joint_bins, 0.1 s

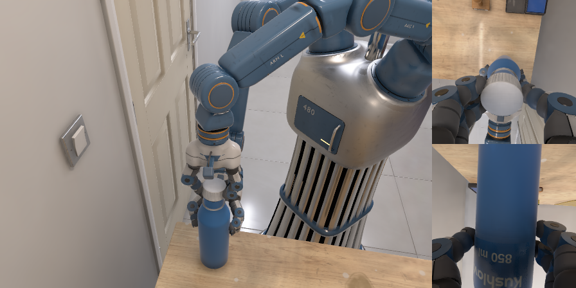R joints -11 86 -7 75 -38 -43 -87, 639 110 137, 67 65 -37, -70 72 0, 65, tips 0 -43 115, 15 44 117, -16 45 117. L joints -16 67 -19 52 -11 61 155, 649 121 278, 8 11 -99, 79 -61 0, 38, tips 0 31 115, 15 -29 117, -16 -31 117. Torso joints 423. Camera 923 526 811, -43 -62 -65, -82 57 0

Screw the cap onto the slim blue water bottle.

128 128 128 128 128 128 128 112 128 128 128 128 128 128 128 128 128 133 131 132 120 132 135 123 51 128 128 128 128 128 128 128 128 128 128
